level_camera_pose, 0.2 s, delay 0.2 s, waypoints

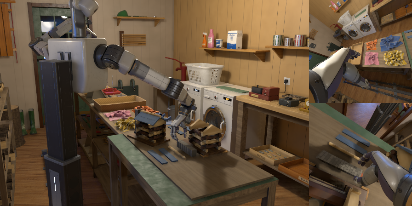R 159 605 1633, 20 97 -11, -90 14 -41, 45, tips 15 17 125, 24 76 125, 7 77 126, -10 40 66, -21 39 60. L -453 73 2067, 0 100 0, -58 0 -82, 96, tips 15 12 123, 21 -106 124, 4 -106 125, -13 -107 122, -28 -104 102. Base. Camera 685, 0 23 97, 100 0 0
R540651658520597489410514459045t500500500i500500500m500500500r500500500l500500500 L387518767500600500442500418096t500500500i500500500m500500500r500500500l500500500 B500500500

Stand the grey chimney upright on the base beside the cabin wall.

R540652658519598490410514459045t499499500l500501499
